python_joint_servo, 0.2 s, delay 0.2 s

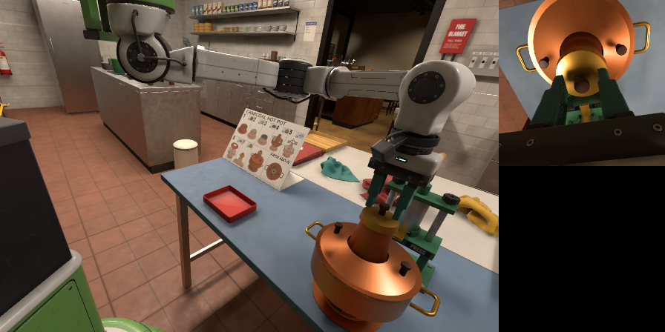R joints 65 85 82 66 -83 -95 -97, 218 -582 280, 0 0 -100, 56 83 0, 40. Torso joints 422. Base. Camera -207 -392 525, 88 19 -44, 24 -97 8
arm.servo_j([1.134, 1.490, 1.432, 1.159, -1.440, -1.664, -1.689])
arm.gripper.move(0.040)
torso.move(0.422)
base.move(0.000, 0.000, 0.000)

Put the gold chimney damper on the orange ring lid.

arm.servo_j([1.133, 1.506, 1.418, 1.161, -1.450, -1.684, -1.689])
arm.gripper.move(0.080)
